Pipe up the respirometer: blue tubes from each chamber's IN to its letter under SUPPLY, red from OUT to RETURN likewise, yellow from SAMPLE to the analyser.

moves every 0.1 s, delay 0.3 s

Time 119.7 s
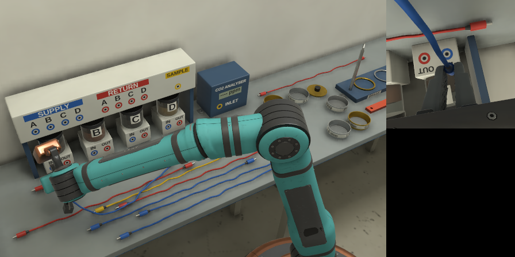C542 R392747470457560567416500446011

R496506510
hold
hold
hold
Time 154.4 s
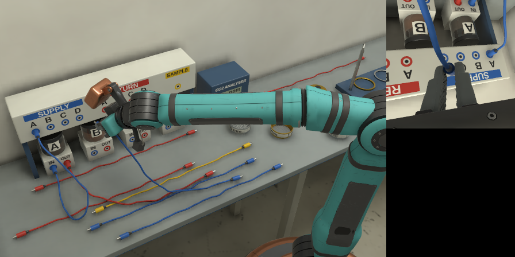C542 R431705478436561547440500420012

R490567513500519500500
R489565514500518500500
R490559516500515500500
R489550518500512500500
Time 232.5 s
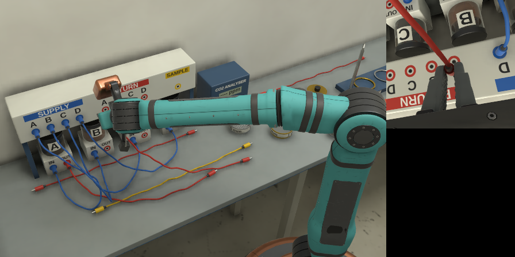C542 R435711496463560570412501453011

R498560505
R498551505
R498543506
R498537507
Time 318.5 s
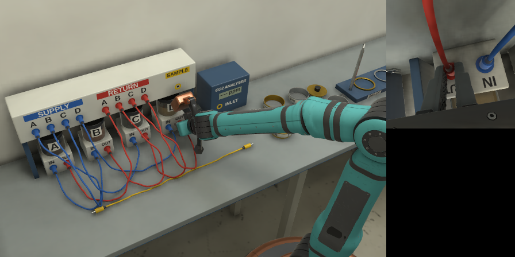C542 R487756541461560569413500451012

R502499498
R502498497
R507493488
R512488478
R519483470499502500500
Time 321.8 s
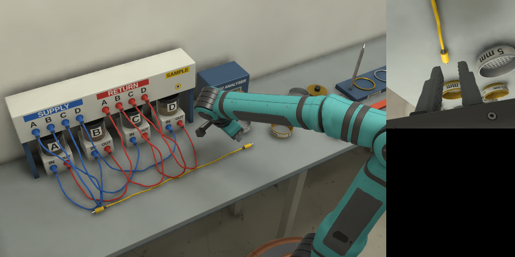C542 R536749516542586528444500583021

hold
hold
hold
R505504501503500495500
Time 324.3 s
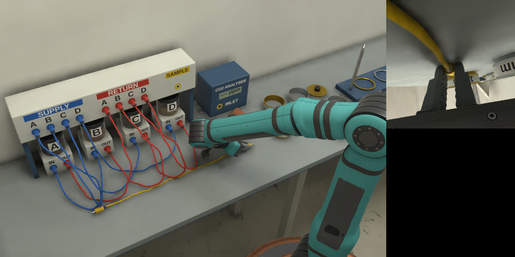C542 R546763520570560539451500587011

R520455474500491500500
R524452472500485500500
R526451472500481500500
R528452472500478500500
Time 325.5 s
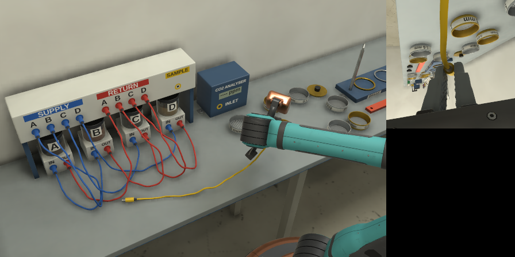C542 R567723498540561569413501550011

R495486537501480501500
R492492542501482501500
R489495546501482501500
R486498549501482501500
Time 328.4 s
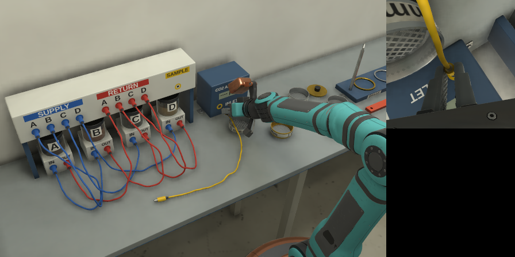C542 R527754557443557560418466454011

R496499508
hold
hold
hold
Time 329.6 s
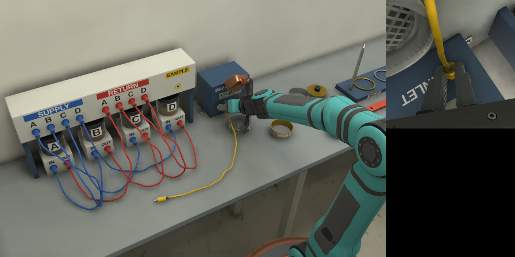C542 R524753562443556560418466454012

hold
hold
R498499505501501500500
R500499501500500500500
R501499499
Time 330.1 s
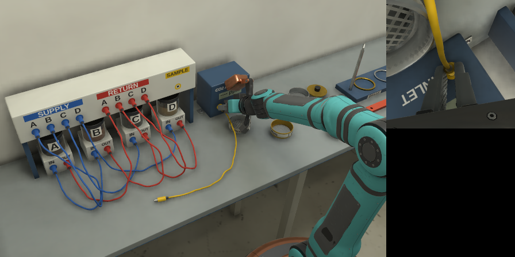C542 R524753562443556560418466454012

R502499497
hold
hold
hold
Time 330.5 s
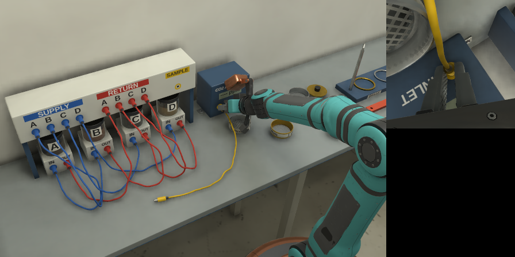C542 R524753562443556560418466454012

R501499498500500500510
R501499499500500500509
R501498499
R502497497
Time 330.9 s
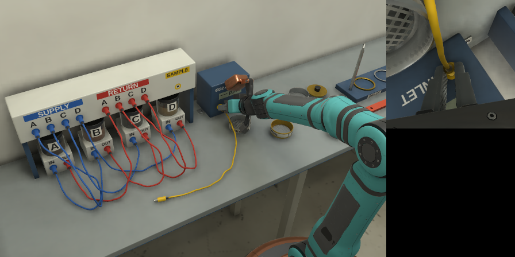C542 R524753562443556560418466454012

R507493488
R512487477
R515480467500499499500
R513474462499497498500
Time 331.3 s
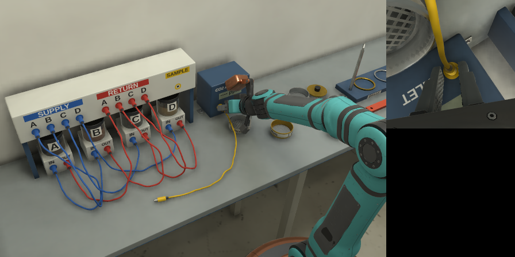C542 R525753561443556560418466454021

R505464461499491497500
R496455461498486495500
R487449461498481493500
R481447460498479492500
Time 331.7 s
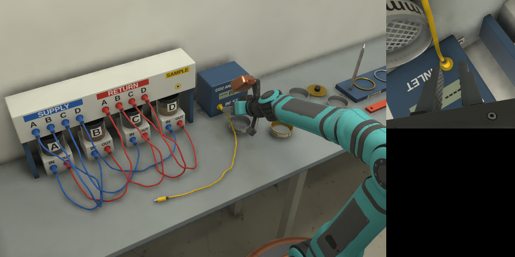C542 R529747550442557558419466452021

R477449458499477492500
R475453455499477492500
R472459451500476492500
R470466448500476492500
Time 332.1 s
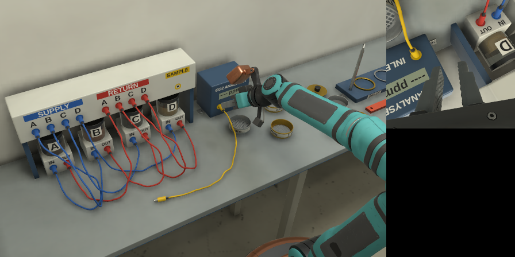C542 R525730537436563544428471436021

R467475444501476492500
R465482440501476492500
R463491437502476492500
R463499436502476492500
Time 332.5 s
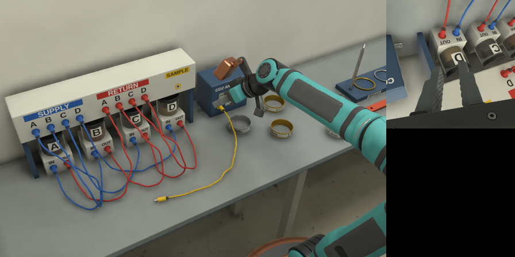C542 R516717521433569527445478419021

R464509437502476493500
R465518439503476493500
R467527443503476493500
R469535446504476493500
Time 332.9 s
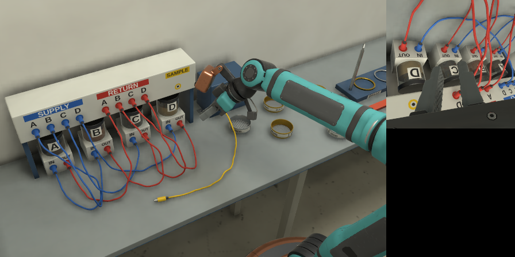C542 R504714500435576511467485407021

R471543449504476493500
R473549452505476494500
R476553457505477494500
R479554461505479495500
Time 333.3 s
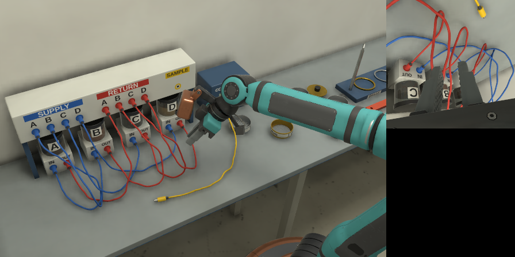C542 R494724481441581498492492401021

R483546468504483496500
R488536475503487497500
R493521485502492499500
R497510492
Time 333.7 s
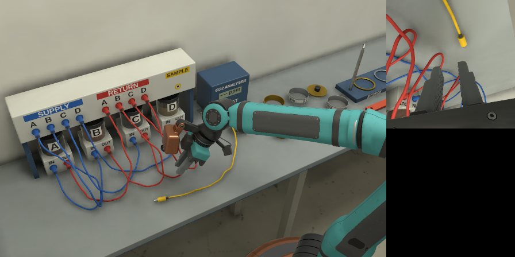C542 R486741467449585489517498401021

R499503497500498500500
hold
hold
hold
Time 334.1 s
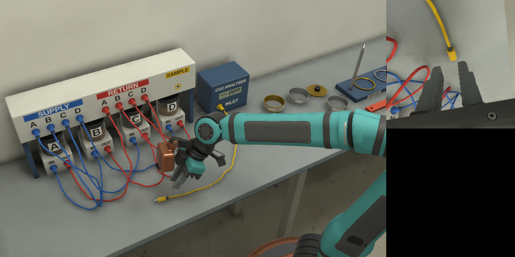C542 R483749463452587487526500403021

R492509497
R484520495
R478528494
R479528494
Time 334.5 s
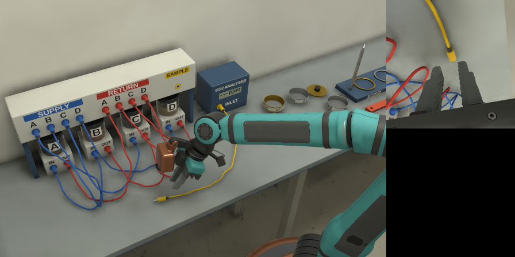C542 R483749462452587486527500404021

R484523495
R489519496500499501500
R494514497
R496512498
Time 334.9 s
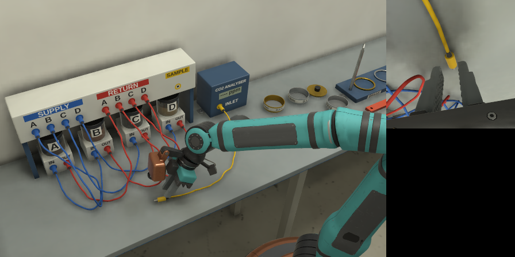C542 R476758461452587486527500404021

R498507498500500500500
hold
hold
R501499500500500500479
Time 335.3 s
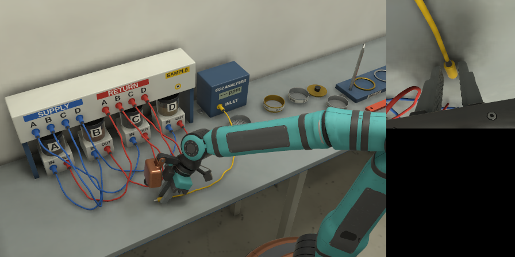C542 R474763460452586486527500404021

hold
hold
hold
hold
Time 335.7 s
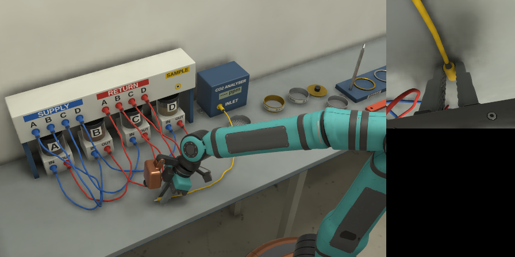C542 R474764460452587486527500404013

hold
R501486500500501500500
R501473501500502500500
R502456505500506500500
R504448510500510500500
R506443517500516500500
R507442521501520501500
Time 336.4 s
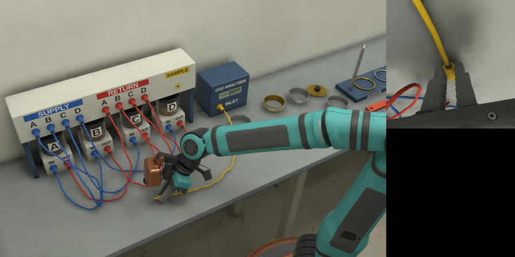C542 R474760460452587486527500404012

R508442524501522501500
R508443524501523500500
R509444525500523500500
R509445526500523500500
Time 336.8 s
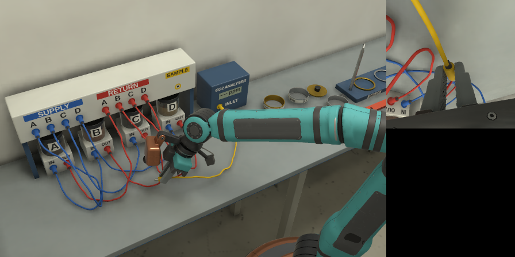C542 R475742465450587494511499401012

R510447528501523500500
R510450529501523500500
R511455532501523500500
R512461535501523500500
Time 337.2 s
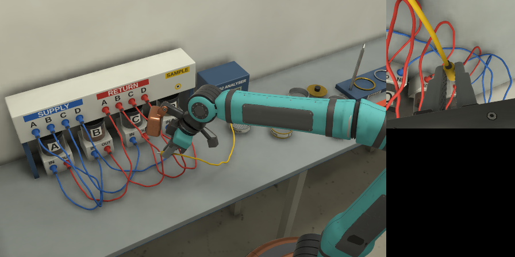C542 R478724474450587507484499401012

R514468539501523500500
R515475543501524500500
R517484548500524500500
R519492553500523500500
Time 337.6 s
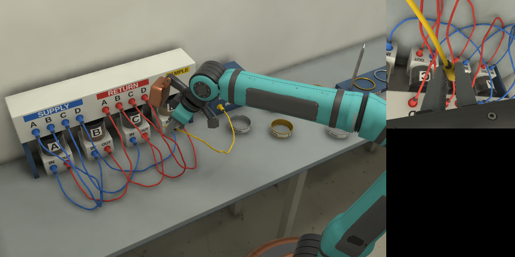C542 R481708485454586520458499409012

R520500556501523500500
R520505557501523499500
R518512554501522499500
R515518551501520499500
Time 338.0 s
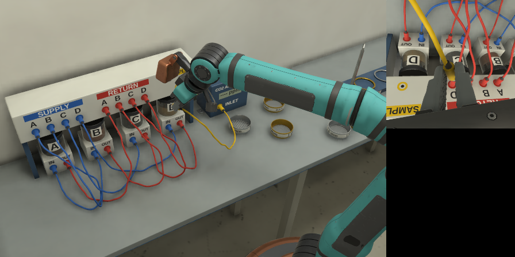C542 R486701501461587532435499424012

R508522543501515500500
R502522535501510500500
R496522529
R492520525
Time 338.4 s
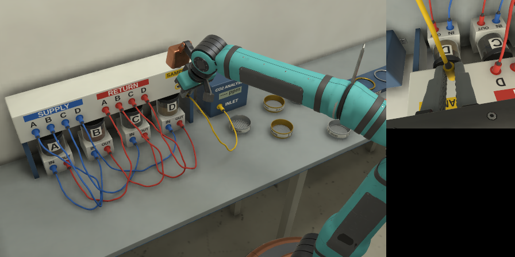C542 R492705519471587541418499443012

R492516521500501500500
R493511517
R496506510
hold
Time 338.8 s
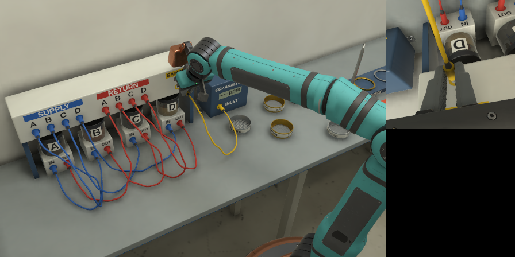C542 R491712531475586544413500451012

hold
hold
R499498501
R498498503500500499500
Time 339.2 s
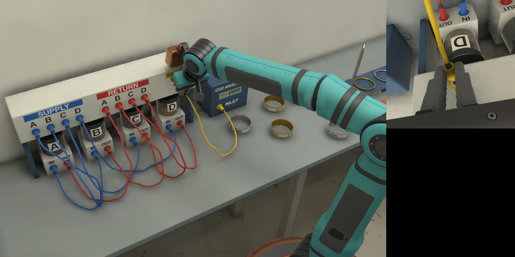C542 R489715535475586544413500451012

R497498506
R496499507
R496499508
R496499508
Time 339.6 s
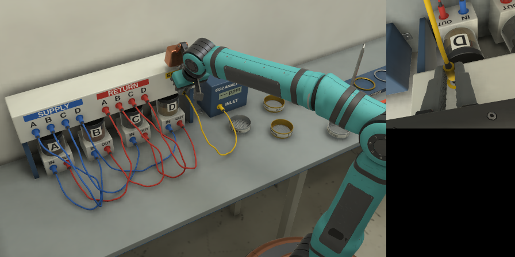C542 R488715536476586544413500451012

hold
hold
hold
R499499502
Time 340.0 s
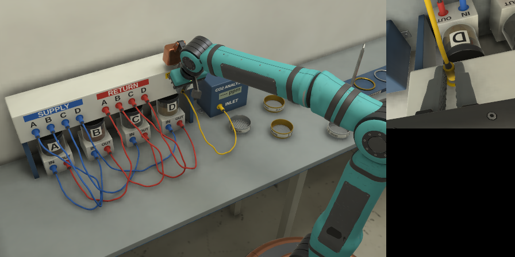C542 R487715538476587543413501451012

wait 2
R498499506
R496499509502500502500
R495500512
R494500514503500502500
hold
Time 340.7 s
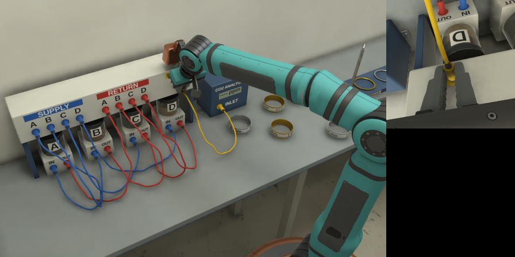C542 R487715539477587543413500451012

hold
hold
R498499504
R500499500502500501500
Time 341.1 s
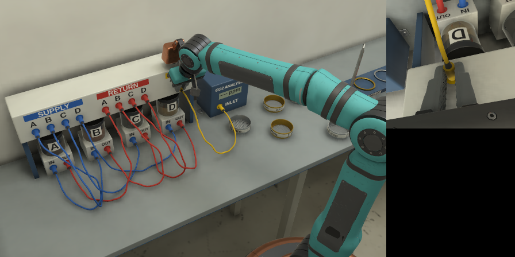C542 R486715540476587543413500451012

R501498498
R502498496
hold
hold
R503498497
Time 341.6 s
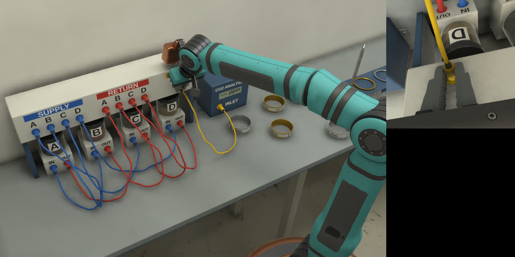C542 R486715540476587543413500451012

hold
hold
R502498497499500500510
R502498498499500500508
R502498498
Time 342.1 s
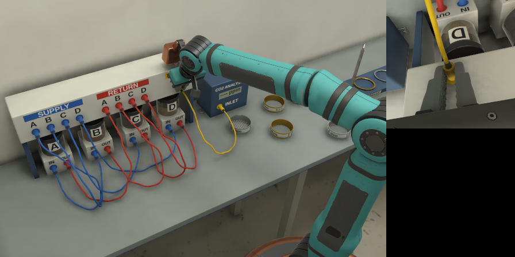C542 R486715540475586544413500451012

R502498497
R506494489
R512488478
R518482469
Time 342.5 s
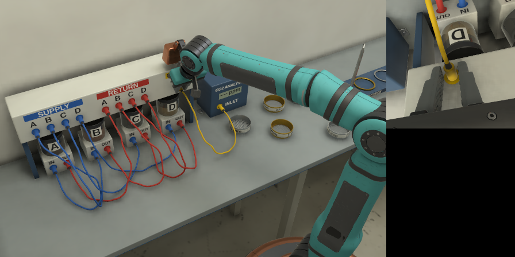C542 R487715539475586544413500451020

R520480464
R522480460500500499500
R524481457499500499500
R527481451498500498500
